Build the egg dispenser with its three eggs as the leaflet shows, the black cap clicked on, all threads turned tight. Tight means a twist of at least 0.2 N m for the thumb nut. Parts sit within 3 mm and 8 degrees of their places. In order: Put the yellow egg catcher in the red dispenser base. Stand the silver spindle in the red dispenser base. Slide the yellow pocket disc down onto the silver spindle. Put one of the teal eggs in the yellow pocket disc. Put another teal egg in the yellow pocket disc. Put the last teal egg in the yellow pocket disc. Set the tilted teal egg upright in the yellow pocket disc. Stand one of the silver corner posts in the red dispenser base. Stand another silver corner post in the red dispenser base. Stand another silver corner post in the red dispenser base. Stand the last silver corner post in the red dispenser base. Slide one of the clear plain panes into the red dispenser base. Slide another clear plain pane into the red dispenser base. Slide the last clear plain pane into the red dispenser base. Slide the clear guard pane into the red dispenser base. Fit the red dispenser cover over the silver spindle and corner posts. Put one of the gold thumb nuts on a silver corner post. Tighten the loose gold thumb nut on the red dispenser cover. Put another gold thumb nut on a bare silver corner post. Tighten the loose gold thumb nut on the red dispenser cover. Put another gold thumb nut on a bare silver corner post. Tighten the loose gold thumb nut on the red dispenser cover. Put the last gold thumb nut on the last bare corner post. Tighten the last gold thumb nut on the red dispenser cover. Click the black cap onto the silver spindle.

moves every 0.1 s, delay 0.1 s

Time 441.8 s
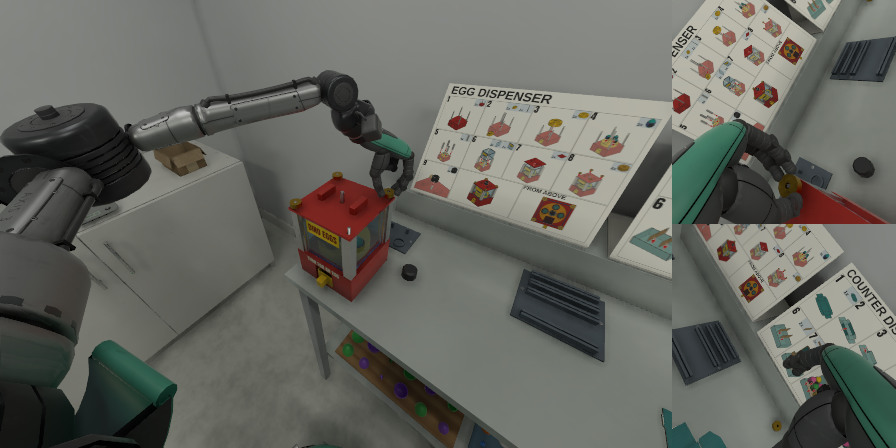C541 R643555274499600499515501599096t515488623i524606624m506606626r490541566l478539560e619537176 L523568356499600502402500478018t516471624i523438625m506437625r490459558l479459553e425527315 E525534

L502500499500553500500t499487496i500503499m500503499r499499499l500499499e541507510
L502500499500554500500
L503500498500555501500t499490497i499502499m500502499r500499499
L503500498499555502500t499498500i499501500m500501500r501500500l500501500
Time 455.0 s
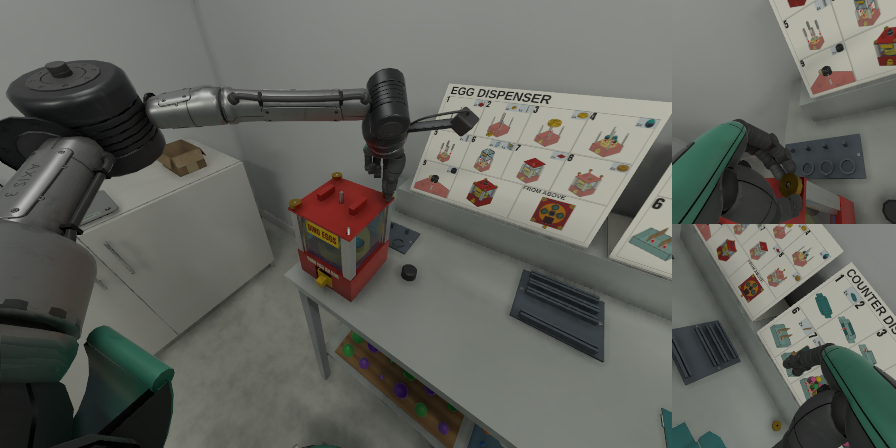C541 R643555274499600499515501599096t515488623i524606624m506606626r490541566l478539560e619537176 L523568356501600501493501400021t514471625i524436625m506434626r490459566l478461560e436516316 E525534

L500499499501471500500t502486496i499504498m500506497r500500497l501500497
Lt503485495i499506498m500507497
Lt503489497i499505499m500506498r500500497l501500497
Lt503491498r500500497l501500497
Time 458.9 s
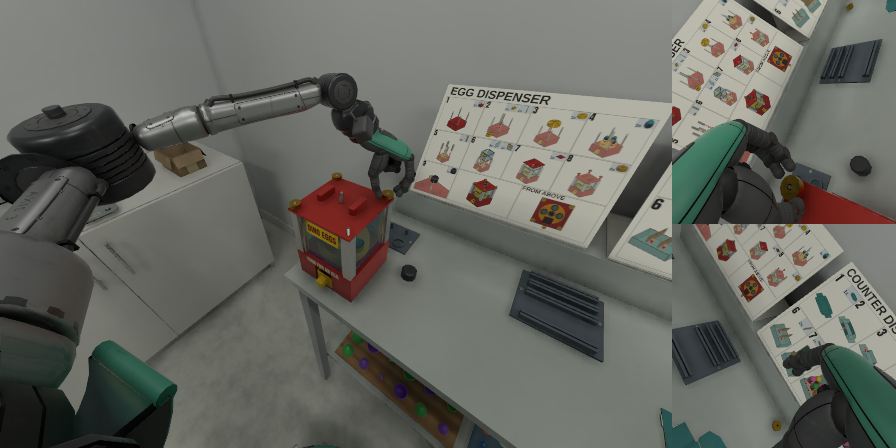C541 R643555274499600499515502599096t515488623i524606624m506606626r490541566l478539560e619537176 L523569357500600502404501471027t516475624i524434625m507433625r490459562l478460556e424526315 E525534

L500499500500452499500
L501499500500450499500t499499500i500499501r500501503l501501503
L500499500501448500500t499495500i500503501m500504501e528482504
L500499500501447500500m500504500
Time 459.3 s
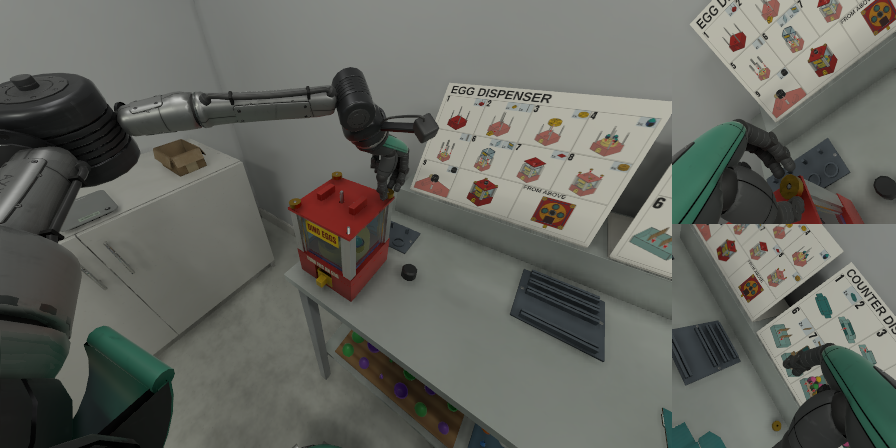C541 R643555274499600499515501599096t515488623i524606624m506606626r490541566l478539560e619537176 L523568357501600501446501416026t516474624i524433625m507433625r490460564l479461558e426518314 E525534

L500498500500446500500t500499500i500506500m500505500
L500499500500446500500t501495499i500502499m500501499l500500499e549492504
L500499500501473501500t502490497i499503498m499503498r500499498l500500498
L500499499501515501500t502484495i499504498m499505497r500500497l501500497
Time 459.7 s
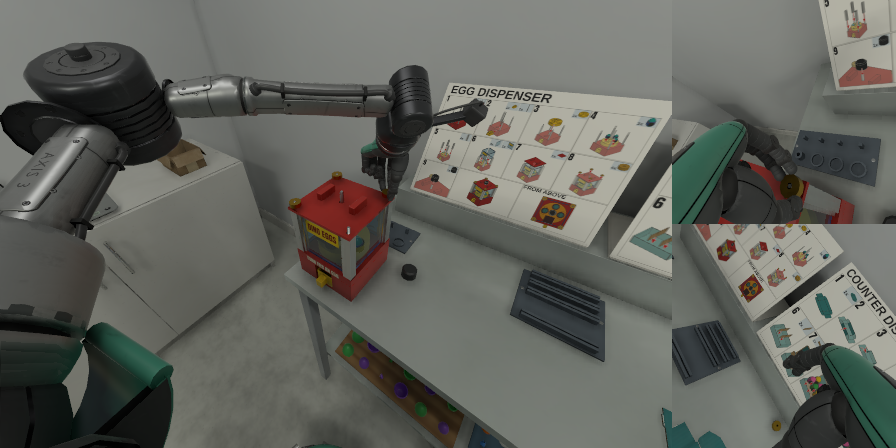C541 R643555274499600499515501599096t515488623i524606624m506606626r490541566l478539560e619537176 L522568357502600501520501402021t514473625i524438626m507436626r490460566l479461560e442513316 E525534

L499500500500544501500t502486496r500500497e463505497
L499500500500553501500i500505499m500507498r500500497l501500497
L500500501500554501500t500487497r500500497
L501500501500554501500r500500497l500500498
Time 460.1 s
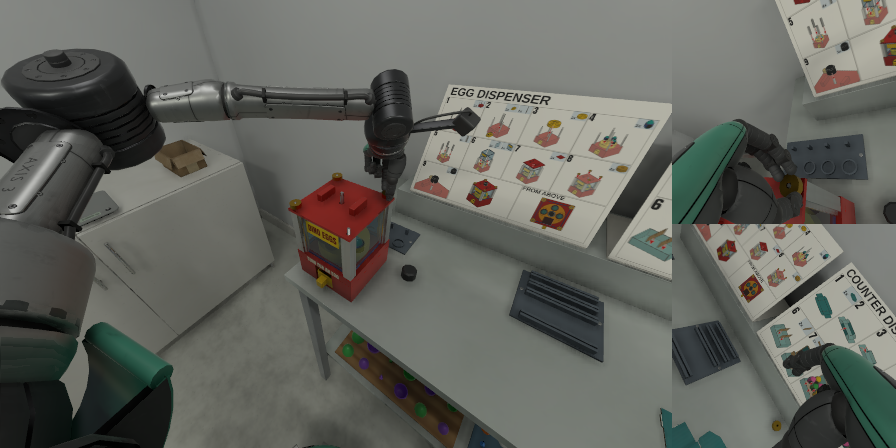C541 R643555274499600499515501599096t515488623i524606624m506606626r490541566l478539560e619537176 L523568357501600501477502403018t516470624i523438625m506437625r490460562l479461556e433516315 E525534

L502500501501552501500r500500497l500500498e479513497
L501500500501549500500
L501501500500548500500t499486496m500504498r500499497l500499498
L502500501500548500500
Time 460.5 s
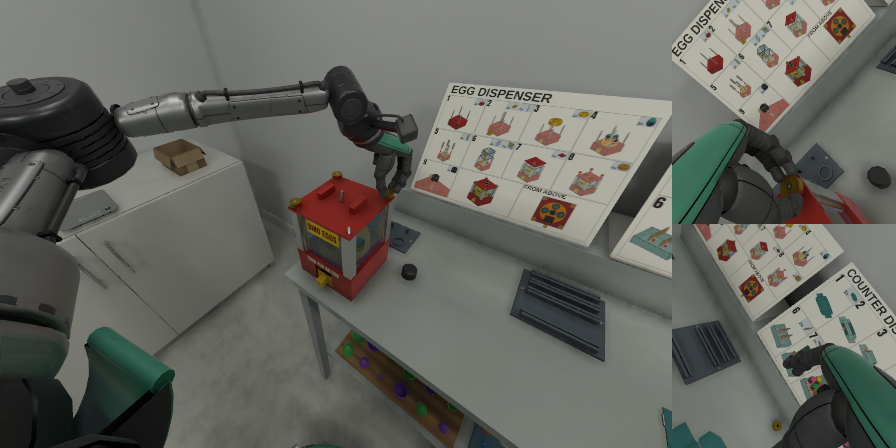C541 R643555274499600499515501599096t515488623i524606624m506606626r490541566l478539560e619537176 L523568356500600502422501437017t516471624i524439625m506438625r490460559l479461554e423521314 E525534

L502501501500548500500t498491497i499501499m500502499e517523508
L502502500500550500500t497493498i499500500m501500500r499498500l500499500
L502504499499553500500t500497499i500501500m500501500r499499502l500499501
L502504500499555500500t501496499
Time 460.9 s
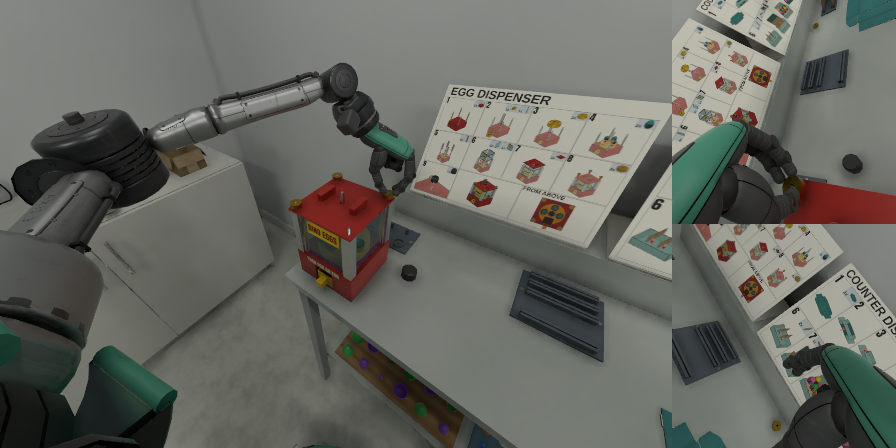C541 R643555274499600499515501599096t515488623i524606624m506606626r490541566l478539560e619537176 L523568357500600502401500511011t515466623i523440624m506439624r490459557l479460552e430529317 E525534

L502504500500556501500t501495499e560501506
L502504499500556501500t499498500i500499500m500499500r500500502l501500501e566496500
L502503498500553501500t498504501i500496501m500496501r500501504l501501504e569495494
L502503498499535501500t498508501i500493501m500493501r500500504l500501503
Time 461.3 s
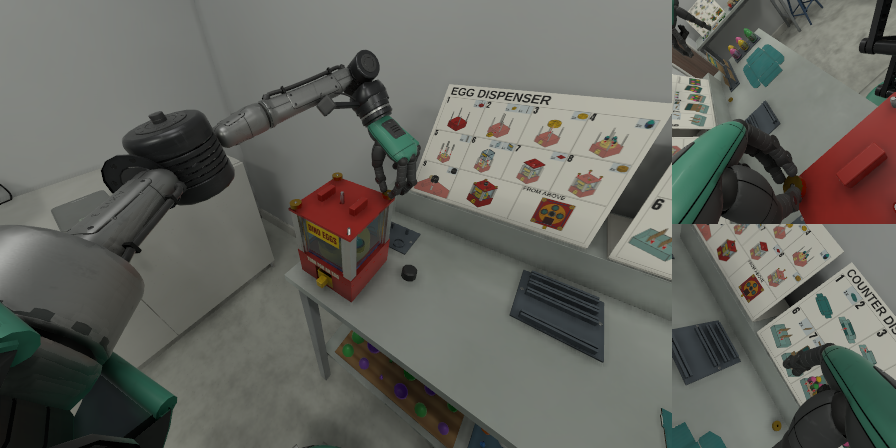C541 R643555274499600499515501599096t515488623i524606624m506606626r490541566l478539560e619537176 L523567356501600503438498578011t517465623i524440625m506439624r490458559l478459554e453530320 E525534

L502503498499515500500t498509501i500493501r500499503l500500503
Lt497508501r500500502l500500502
Lt496508502r500500502
L500503501499498500500t496509502
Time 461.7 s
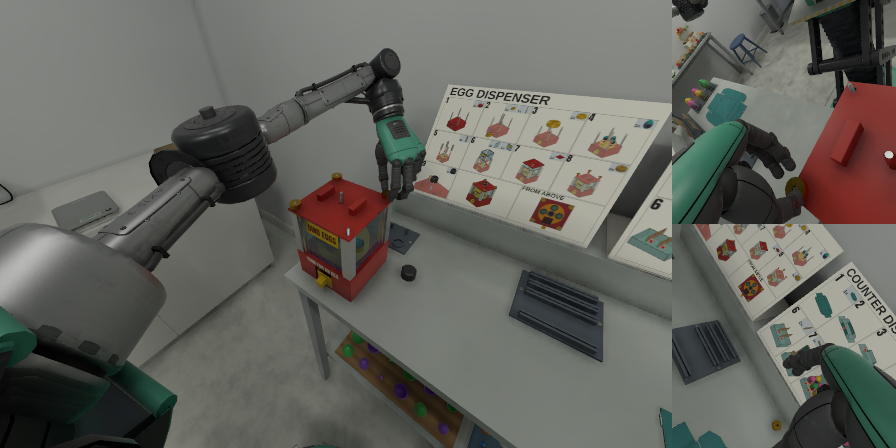C541 R643555274499600499515501599096t515488623i524606624m506606626r490541566l478539560e619537176 L523568356501600502465498594022t517469623i524432626m506433625r490458564l478460558e465529318 E525534

L501503502499481500500t496510502r500501501l500501501
L501504503500460499500t496510502e446506508
L499504503500449499500t496510502r500501501e433505504
L498504502499446498500t497511502e436503499
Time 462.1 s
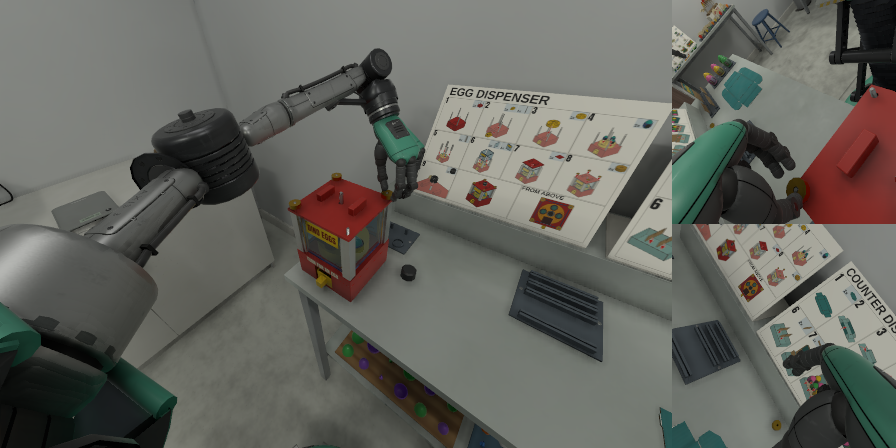C541 R643555274499600499515501599096t515488623i524606624m506606626r490541566l478539560e618537176 L523567356500600503440497580024t515471624i524432626m506433625r490459565l478461559e454530320 E525534

L498503501499446497500t500509501e442500494
L500499500499446497500t502498499
L501497499500448497500t503494499
L501499499500450497500t502494499e471486490
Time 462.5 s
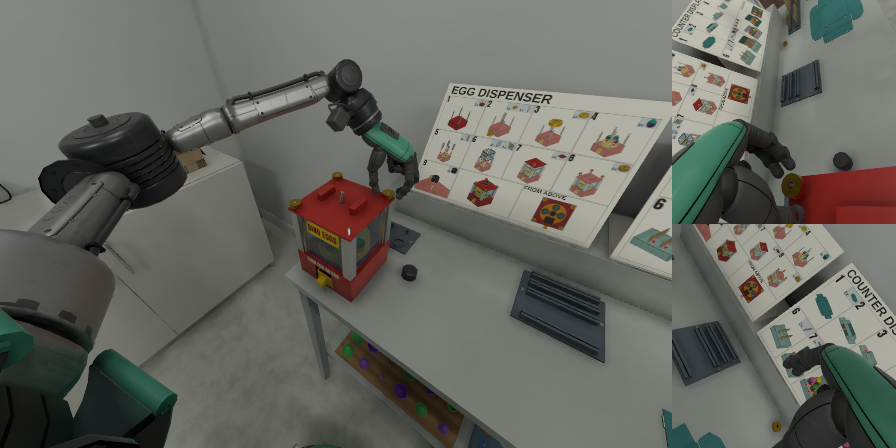C541 R643555274499600499515501599096t515488623i524606624m506606626r490541566l478539560e619537175 L523568357499600502401499514033t513480625i524432626m506433625r490460566l478461559e431530317 E525534

L500499499500451498500
L500499500500452498500
L500499500500452498500
L500499500500449499500e515484502
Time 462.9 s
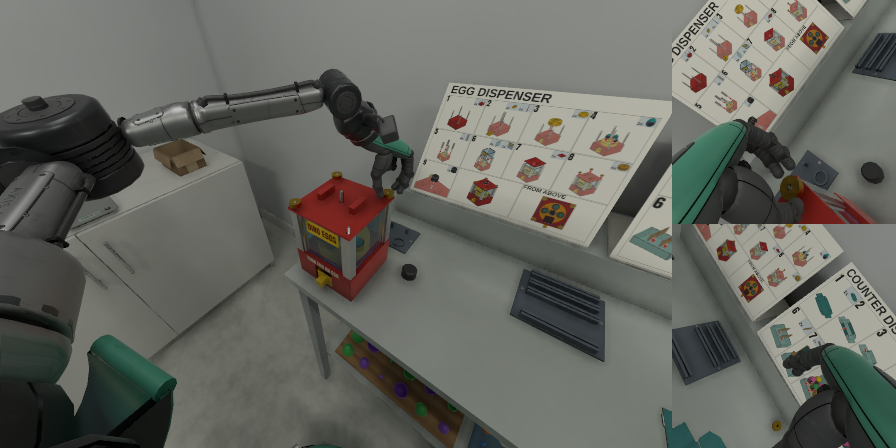C541 R643555274499600499515501599096t515488623i524606624m506606626r490541566l478539560e619537176 L523568356500600502417501445028t515475624i524432626m506433625r490460566l478461559e423523314 E525534

L500499500500447500500t500495500i500506500m500504500
L500498500500446500500
L500500500500445500500i500506500m500504500e544489506
L500499500500445500500t501498499i500502499m501500500l501500500
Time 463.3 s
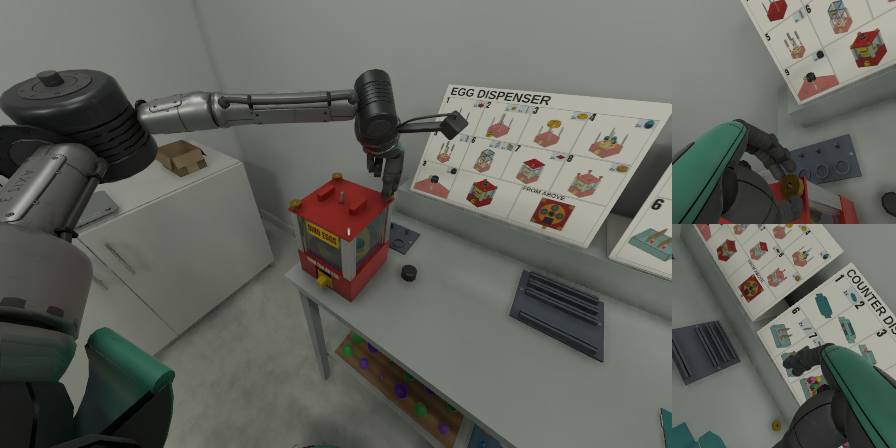C541 R643555274499600499515501599096t515488623i524606624m506606626r490541566l478539560e619537176 L523568357501600501477501403022t514472624i524436626m506435625r490460566l478461559e432518316 E525534

L500500500500465500500t502493498i500503499m500502499r500500499l501500499
L500501499500507501500t502487496i499504498m500504498r500500497l501500497e496499498
L500500500500540502500t502486496i499505498m500506497
L499500500500552502500i499505499m500506498r500500497l501500497
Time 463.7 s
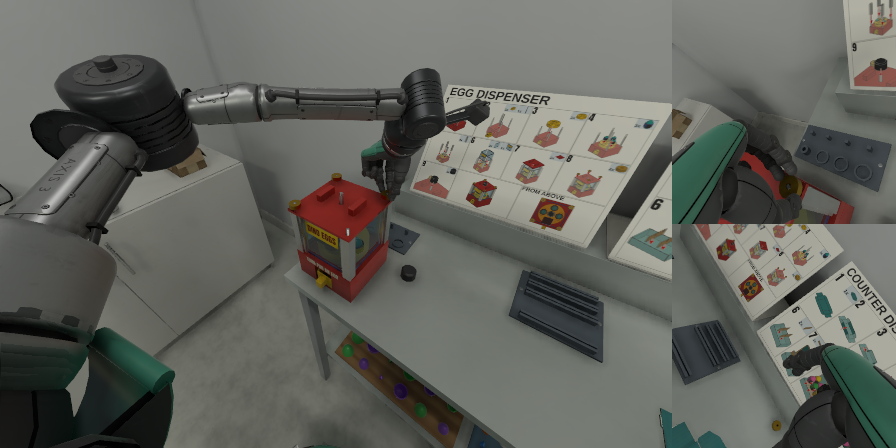C541 R643556274499600499515502599096t515488623i524606624m506606626r490541566l478539560e618537176 L522568357502600502518501402018t515470624i524439625m506436625r490460565l479461558e441516317 E525534

L499501500500554501500t500494499i500502500m500503500r500500497l501499498e459511494
L500503500500555501500t500499500m500501500l500500498
L501503500500554501500t499498500r500499497l500499498
L501503500500551500500t500496499i500501499m500502499
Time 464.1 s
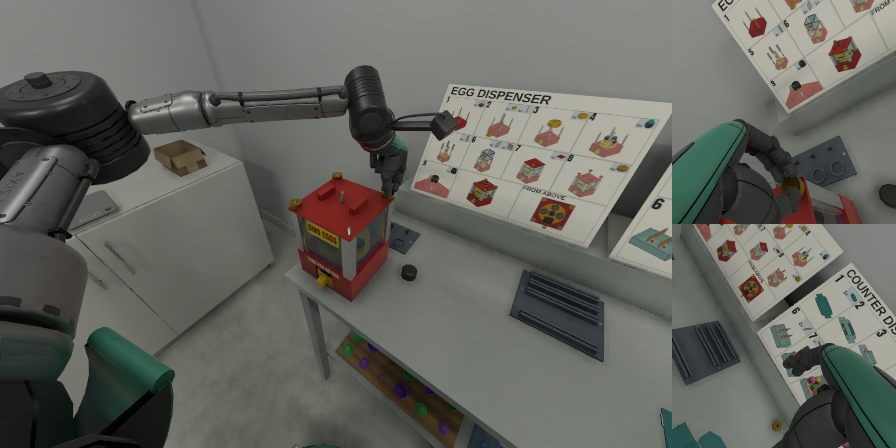C541 R643555274499600499515501599096t515488623i524606624m506606626r490541566l478539560e619537176 L523567357500600502444501417011t516466623i523441624m506438624r490460561l479460555e426520315 E525534

L500503501500548500500t500495498
L500503502500548500500t500493498i500502499m500502499r500499498l500499499e506514504
L501503501500550500500t500492498m500503499l500499498
L502503501500552500500i499502500
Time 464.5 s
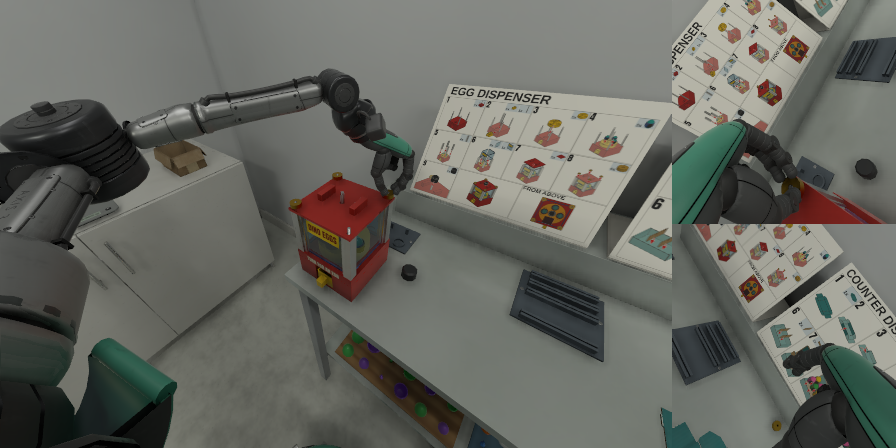C541 R643555274499600499515501599096t515488623i524606624m506606626r490541566l478539560e619537176 L523567356500600502406500466010t517466623i523442624m506438624r490459559l479460553e425526315 E525534

L502504500500553500500r500499498
L502504500499555501500e550506508
L502504500499555501500e560501506
L502504500500555501500t498495498i500499500m500501499r500500501l500500501e567498501
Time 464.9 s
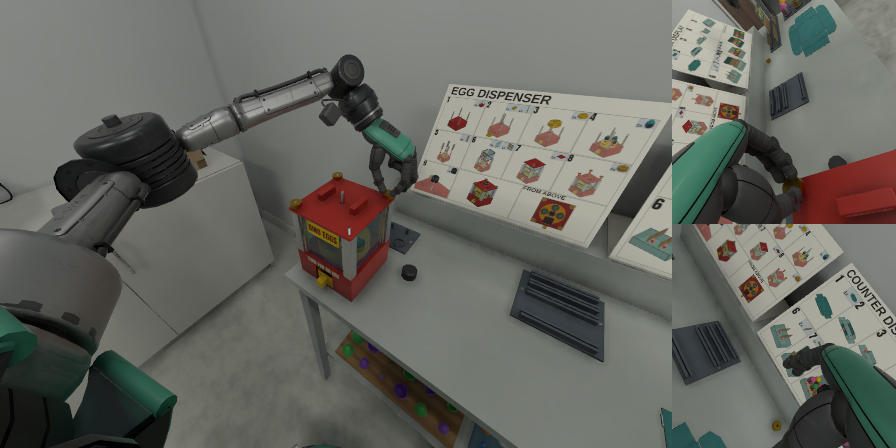C541 R643555274499600499515501599096t515488623i524606624m506606626r490541566l478539560e619537176 L523567356500600502412499548010t518466623i523443624m506439624r490458557l478459552e440530319 E525534

L502504499500551501500t497502500i501494501m500497501r500501504l500500503e567497495
L503504499499516500500t497507501i501490501m500494501r500501506l501502507
L503504500499474499500t497509502i501490502m500494502r500501504
L500504501499452499500t496508501m500496501l500501504e439505503
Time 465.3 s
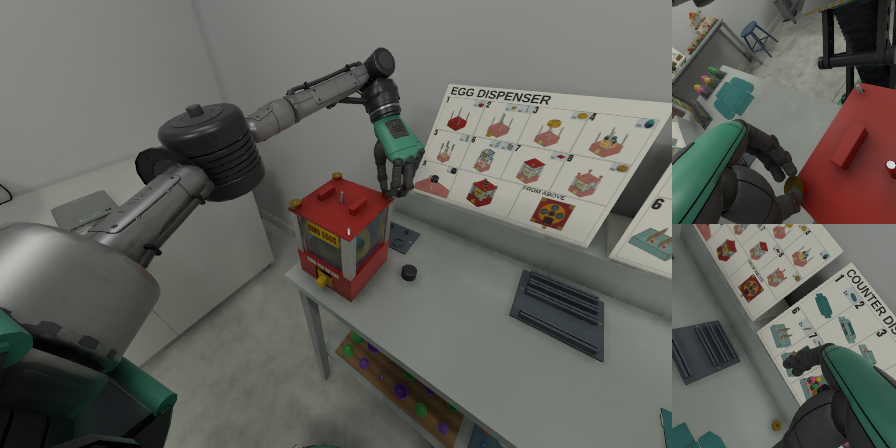C541 R643555274499600499515501599096t515488623i524606624m506606626r490541566l478539560e619537176 L523567356501600502453498588016t518468623i523438625m506436624r490458560l478459555e459529319 E525534

L498504501499447499500t496508501r500500502l500500502e438502498
L499504501499446498500t498509502e442497493
L499503501499445498500t501510502
L499502500499447497500r500500502
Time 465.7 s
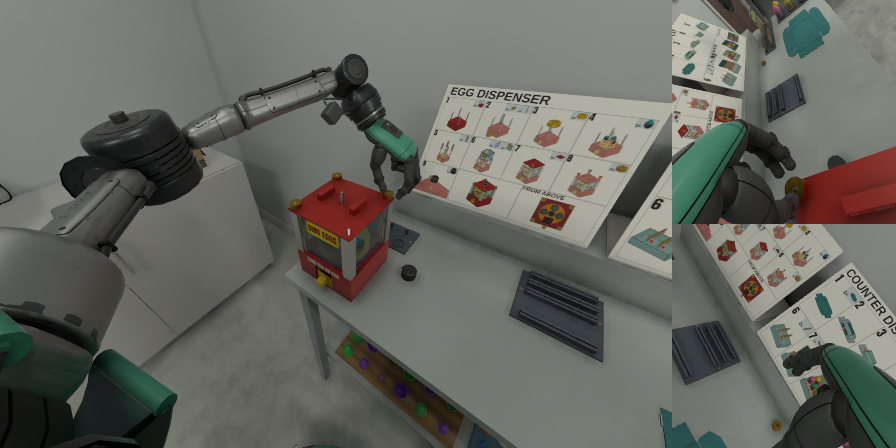C541 R643555274499600499515501599096t515488623i524606624m506606626r490541566l478539560e619537176 L523568357500600503406499533024t512471623i524432626m506433625r490459563l479460559e436529318 E525534

L500499499500450497500t502500500
L500499499500452498500t501497500
L500499499500452498500t501496500r500501501e494481495
L500499500500451499500
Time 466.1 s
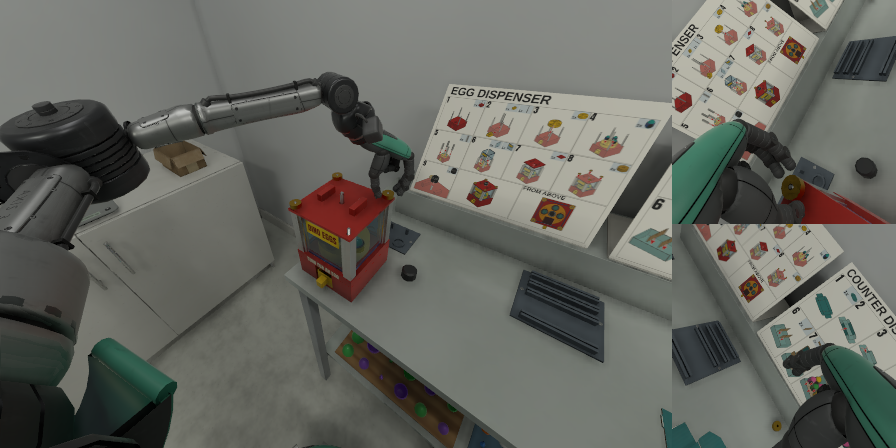C541 R643555274499600499515502599096t515488623i524606624m506606626r490541566l478539560e619537176 L523568357500600502405501469030t514478625i524432626m506433625r490459565l479460559e423524314 E525534

L500499500500449499500
L500500500500447499500t500494500i500506500m500505500
L500499500500446499500t500494500e536486506
L500499500500446500500t500494500i500506500m500505500
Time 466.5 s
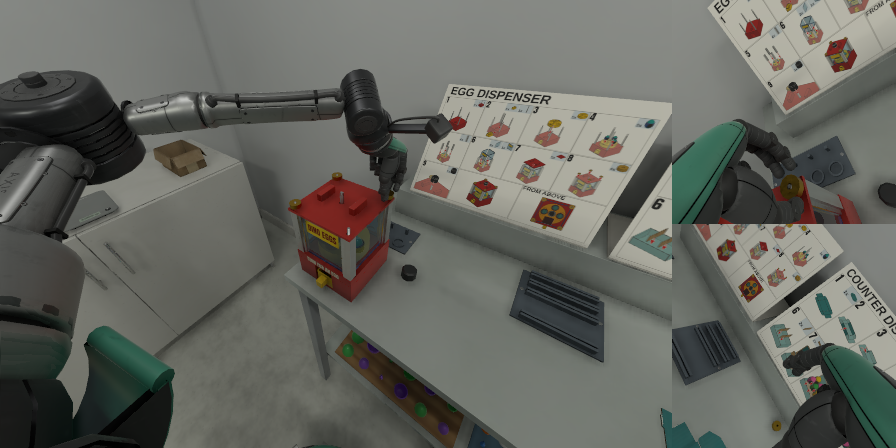C541 R643555274499600499515501599096t515488623i524606624m506606626r490541566l478539560e619537176 L523568357501600501459502409025t515474625i524433626m506433625r490460566l479460559e428518315 E525534

L500499500500445500500t501495498i500501499m500501499e549489504
L500500500500455501500t503489497i499502499m500502498r500500498l500500498
L500500500500476501500t503487496i499504498m499504497r500500497
Ll501500497
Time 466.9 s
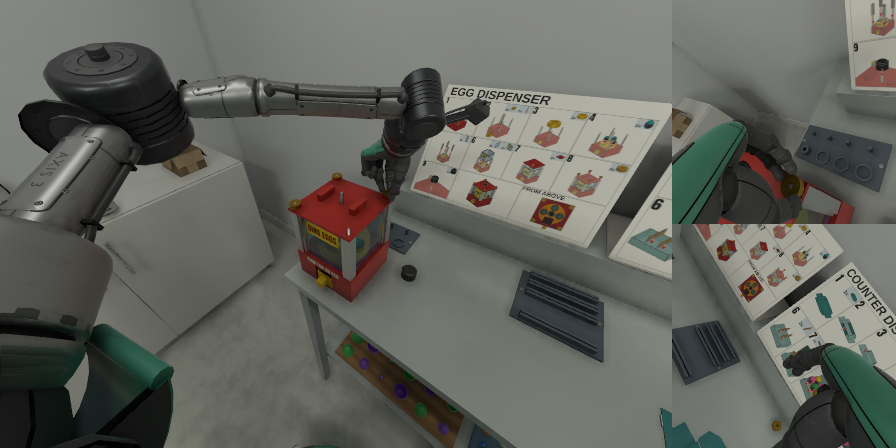C541 R643555274499600499515501599096t515488623i524606624m506606626r490541566l478539560e619537176 L522568357502600502531502405019t514471624i524438625m507436625r490460565l479460559e445514317 E525534

Lt501496499i500501499m500502499r500500497
Li500499500m500501500r500500497l500500498
L499502500499510501500t500499499l500500498
L500503500499530502500t500497499i499500500m500502500r499499498
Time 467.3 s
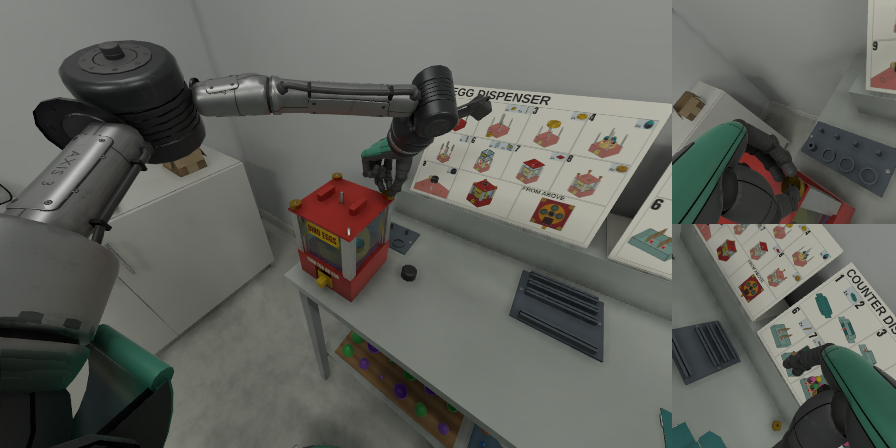C541 R643555274499600499515501599096t515488623i524606624m506606626r490541566l478539560e619537176 L523568357502600503537502407011t516465623i523440624m506437624r491460562l479460556e447514317 E525534

L500503500500547502500t500496499i500501500r499499498l500499498e459505497
L499503500500554502500t500495499i500502500m500503499
L499503500500555501500t500493499r500499498l500499498
L500503501500555501500t500492497i500502499m500504498r500499498l500499498e465514495
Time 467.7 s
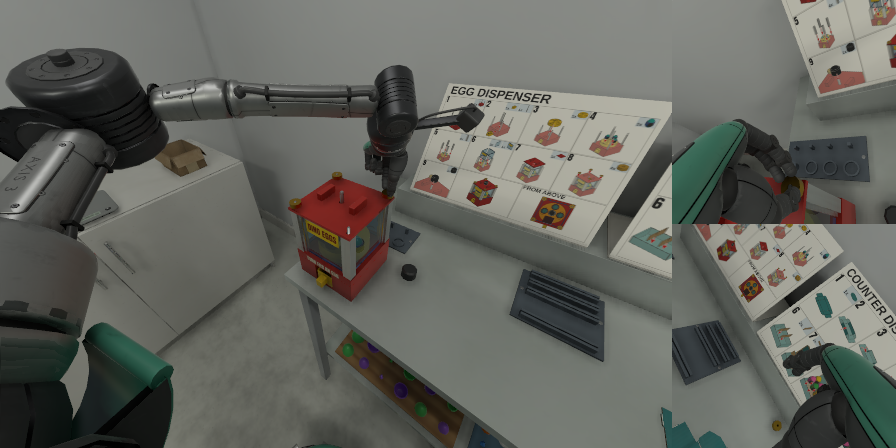C541 R643555274499600499515501599096t515488623i524606624m506606626r490541566l478539560e619537176 L523567357501600502490502401011t517465623i523440624m506438624r490459559l479460554e433516316 E525534

L500503501500553501500r500499498
L501503501500550501500r500499498
L501503501500549500500t499492498l500500499
L501503501500549500500r500499499
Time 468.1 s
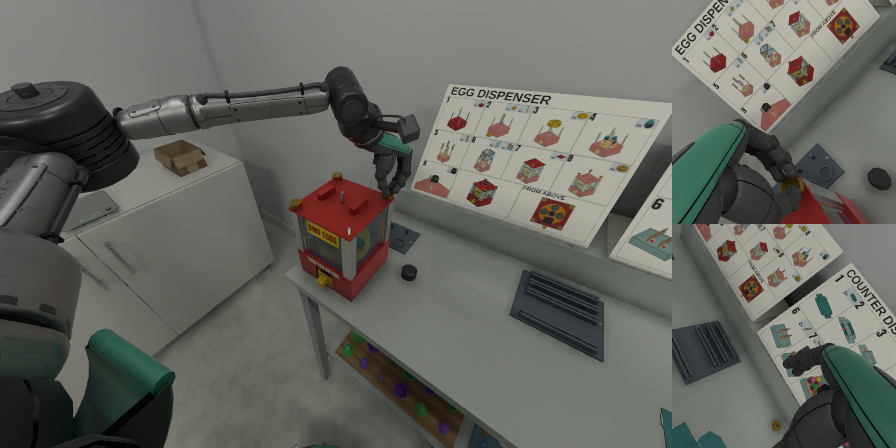C541 R643555274499600499515501599096t515488623i524606624m506606626r490541566l478539560e619537176 L523568356500600502418501443010t517465623i523442623m506438624r490458557l478458552e424522314 E525534

L501503501500550500500
L502503501500552500500
L502503501500554500500
L503503500500555500500m500503499
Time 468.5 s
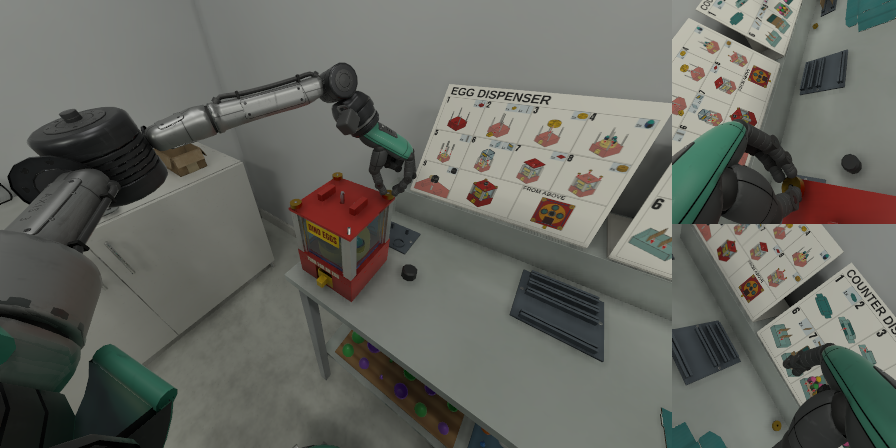C541 R643555274499600499515501599096t515488623i524606624m506606626r490541566l478539560e619537176 L523567356500600502400500501010t517465623i523442623m506438624r490457556l478459551e430529317 E525534

L503504500499555500500
L503504499499556501500t498496499i500498501m500501500r500500502l501500501
L503503498499551501500t496503500i500494501m500497500r500503503l501503503
L503503498499516500500t496508501i500492502m500495501r500502508l501502507e521498498
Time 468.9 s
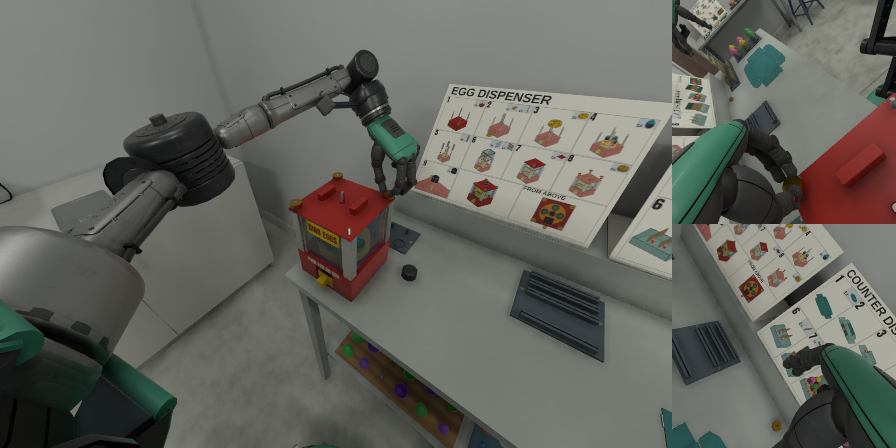C541 R643555274499600499515501599096t515488623i524606624m506606626r490541566l478539560e619537176 L523567357500600503437498578010t519465623i523441624m506438624r490457556l478459551e453531320 E525534

L503503499499475499500t495509501i500493501m500494501r500501505l500501504
L500504501500452498500t494508501r500500503l500500503
L499503501499447498500t494508501r500500502l500500502e437503498
L499503501499446498500t496508501
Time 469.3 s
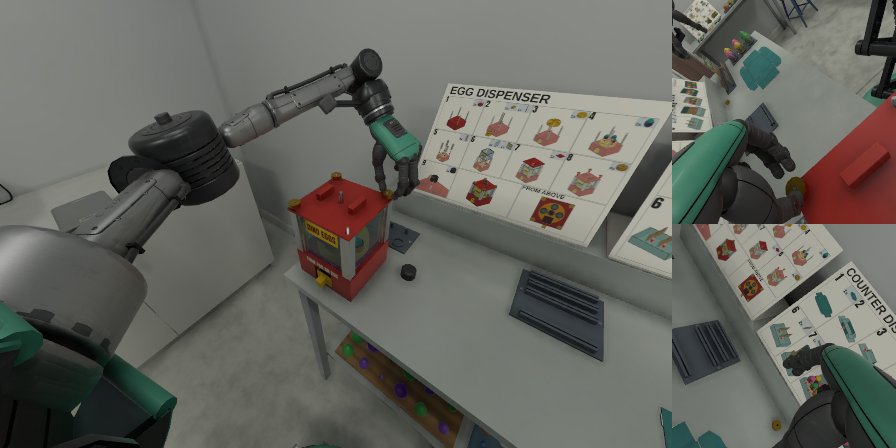C541 R643555274499600499515501599096t515488623i524606624m506606626r490541566l478539560e618537176 L523567356500600503432498574021t518470623i523434625m506433625r490459563l478461557e447531320 E525534

L500503501499446497500t498509502r500500502
L501500500500448497500t500502501r500500502l501500501e460489489
L500498499500450497500t502498500
L500498498500451498500t503496499
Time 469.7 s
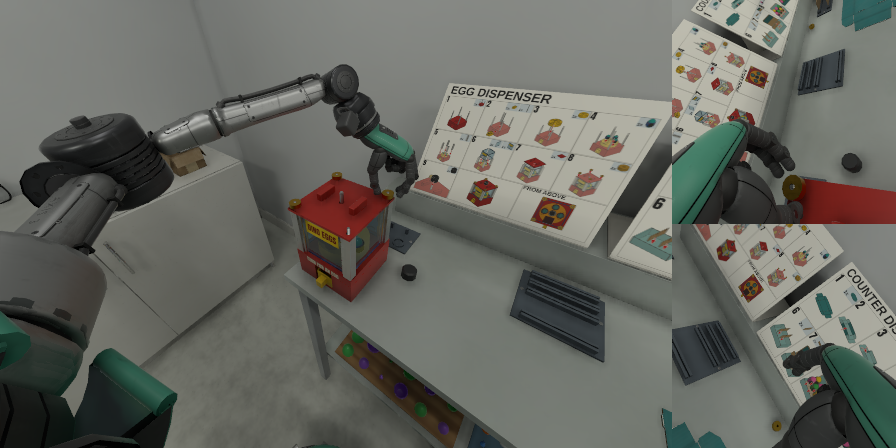C541 R643555274499600499515502599096t515488623i524606624m506606626r490541566l478539560e619537176 L523569357499600502400500495031t512478625i523433625m506432625r490460565l479461559e427529316 E525534

L500499499499451498500
L500499500500450498500t501498500
L500500501500448499500e517484503
L500500500500446500500t500496500i500504500m500504500
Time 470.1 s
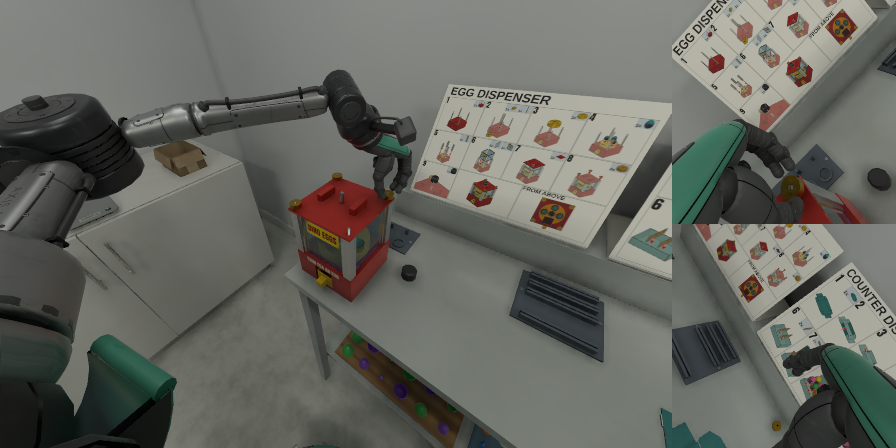C541 R643555274499600499515501599096t515488623i524606624m506606626r490541566l478539560e619537176 L523568357501600501429502430027t515474624i523433625m506432625r490460566l479461559e424523314 E525534

L500499500500446500500t500496500e537485506
L500499500500446500500t500501500m500504500
L499499500500445500500t500499500i500499500m500499500
L500501499500469500500t501494498i500501499m500501499r500500499
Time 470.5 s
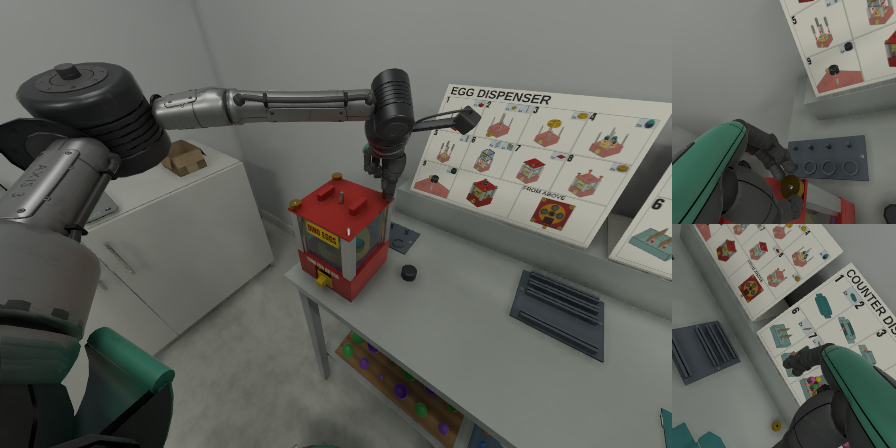C541 R643555274499600499515501599096t515488623i524606624m506606626r490541566l478539560e619537176 L523568357502600502499502400021t515473624i523436625m506436625r490460566l479461559e437517317 E525534

L501500500500511501500t501490498i500503499m500503499r500500497l500500498e492499500
L499500500500542502500t501493499i500503500
L498500500500553502500m500502500r500500497l500500497e458506495
L499501500500554501500t498495499r500500497
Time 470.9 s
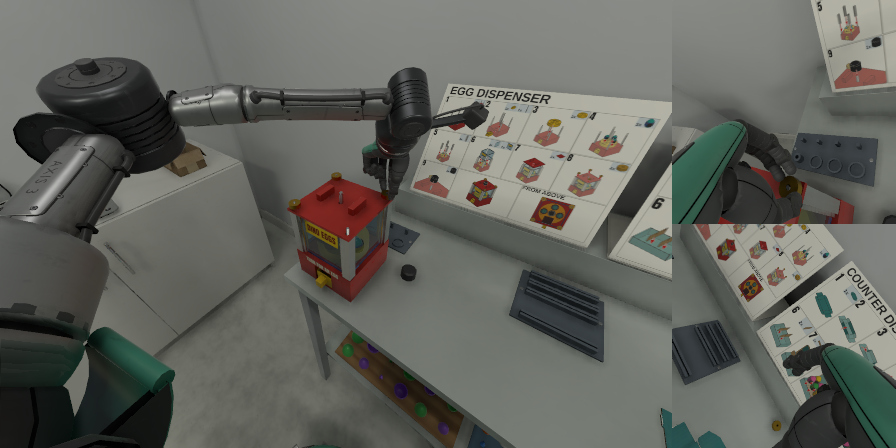C541 R643555274499600499515501599096t515488623i524606624m506606626r490541566l478539560e618537176 L523568357501600502498502400017t517470624i523438624m506437624r490460564l479461558e437517317 E525534

L500502500500554501500r500499498l500499498
L500502501500553501500t498496499i500501500m500502500
L500502501500551500500
L500503502500549500500e497514501
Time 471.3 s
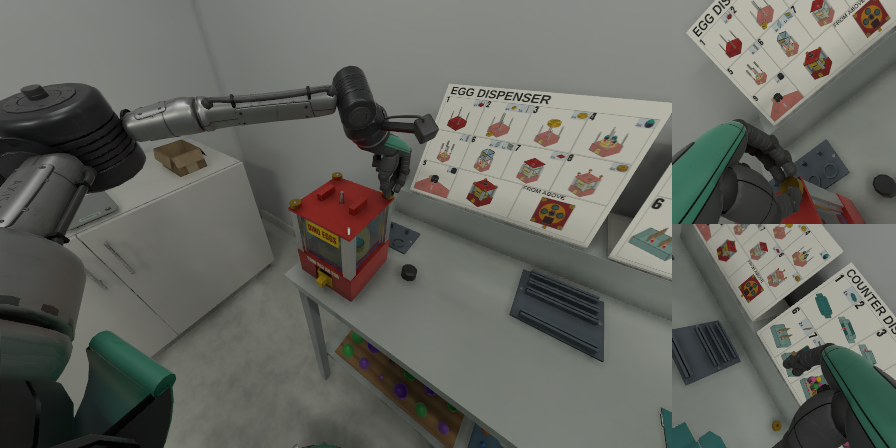C541 R643555274499600499515501599096t515488623i524606624m506606626r490541566l478539560e619537176 L523567356500600502428501431012t518466623i523439625m506438624r490459561l479460555e424522314 E525534

L499503503500548500500t497496499i500502499m500502499r500500499l500500499
L500503503500549500500t496495498r499500498
L500503503500552500500t495494498i500502499m500502499r499499498l500499498
L501503502500554501500t495493498m500503499r500499498e541509510
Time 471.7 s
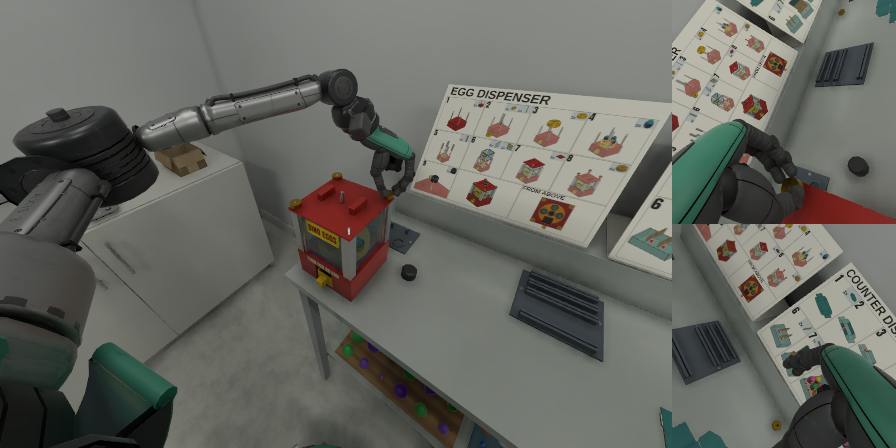C541 R643555274499600499515501599096t515488623i524606624m506606626r490541566l478539560e619537176 L523568356500600502400500494010t522465623i523441624m506439624r490459560l478460554e427528316 E525534

L502503501500555501500t493492498i500502500r500499498l500499498
L502503501499555501500t494493498
L502503501499555501500t493498499i500499500m500501499r500500501l501501501
L502502500499552500500t492506502i500494501m500497501r500501505l501501504
